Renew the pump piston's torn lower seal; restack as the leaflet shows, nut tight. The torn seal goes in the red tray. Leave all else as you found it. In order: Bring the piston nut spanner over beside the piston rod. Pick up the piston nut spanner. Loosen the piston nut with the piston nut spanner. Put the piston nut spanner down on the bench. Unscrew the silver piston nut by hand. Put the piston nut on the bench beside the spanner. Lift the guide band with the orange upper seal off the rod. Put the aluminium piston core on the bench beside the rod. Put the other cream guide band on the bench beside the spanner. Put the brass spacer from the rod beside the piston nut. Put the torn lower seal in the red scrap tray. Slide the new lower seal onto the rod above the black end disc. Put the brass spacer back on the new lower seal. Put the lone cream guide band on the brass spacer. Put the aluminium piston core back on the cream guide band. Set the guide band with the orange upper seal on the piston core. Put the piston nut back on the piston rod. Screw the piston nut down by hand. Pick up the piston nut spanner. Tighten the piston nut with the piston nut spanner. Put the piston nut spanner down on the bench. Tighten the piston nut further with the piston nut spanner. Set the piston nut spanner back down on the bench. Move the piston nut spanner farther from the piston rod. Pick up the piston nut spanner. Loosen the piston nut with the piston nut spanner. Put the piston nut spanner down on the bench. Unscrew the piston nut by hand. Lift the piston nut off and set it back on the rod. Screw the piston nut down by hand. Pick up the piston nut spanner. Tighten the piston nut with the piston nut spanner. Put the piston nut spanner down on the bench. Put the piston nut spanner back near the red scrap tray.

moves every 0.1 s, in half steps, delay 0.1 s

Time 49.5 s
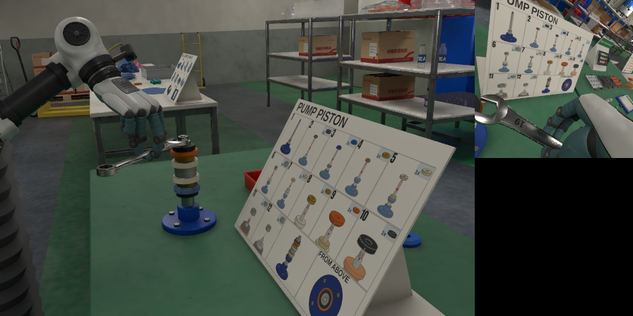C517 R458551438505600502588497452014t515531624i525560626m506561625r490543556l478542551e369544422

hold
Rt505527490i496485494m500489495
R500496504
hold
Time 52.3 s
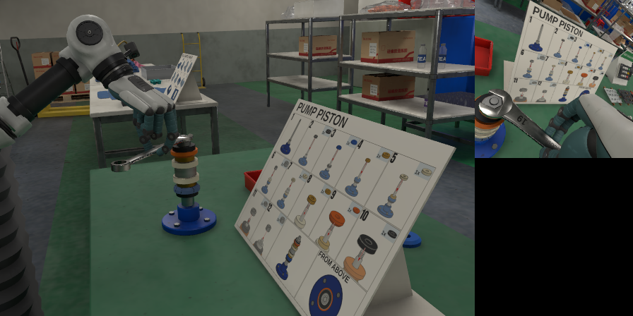C517 R461551445500600504595502469014t517529625i522558625m506557624r490543556l478542551e374543426

R509496501
hold
hold
R514494499499492498500t501534486m500493497
R523496498499482496500
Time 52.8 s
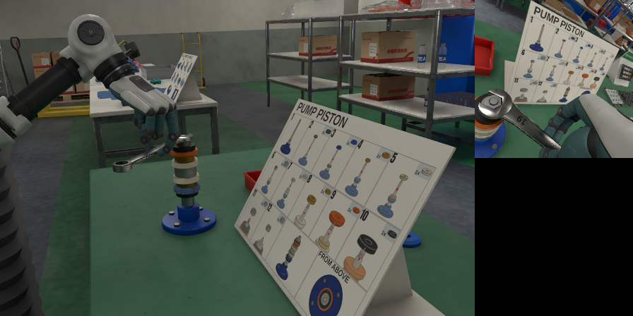C517 R462551445499600504595502469014t516529625i523558625m506557624r490543556l478542551e374543426

R533496496500472496500
R540496497500464494500
R545494500499456492500
R548496503499452492500
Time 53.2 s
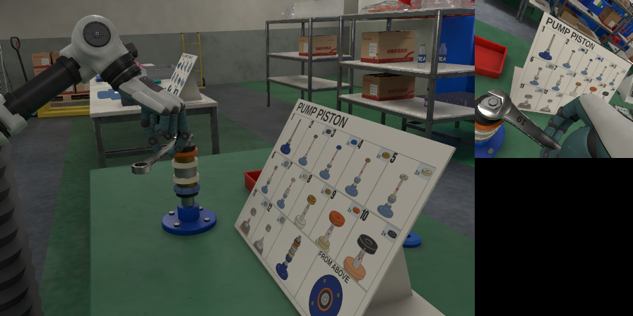C517 R468552444501600504600499492014t516529625i523559625m506558625r490543556l478542551e377538415

R550496508502446495500
R554494513501442497500
R555494519501438497500t502534485m499490495
R551494525501436497500
